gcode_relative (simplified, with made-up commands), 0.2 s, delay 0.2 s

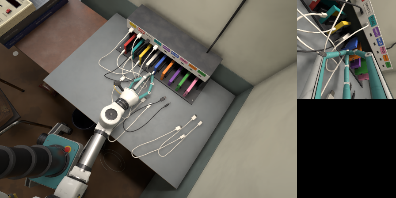R 560 -409 48, 92 -29 -26, -14 -87 48, 0, tips 0 -5 198, 2 2 196, -6 4 199. Base. Camera 180 -464 841, 32 3 -95, 33 -94 8

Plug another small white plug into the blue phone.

M100 (thumb) 0.0 -10.0 4.1
M100 (index) 11.0 7.0 5.9
M100 (middle) -11.0 6.0 7.0
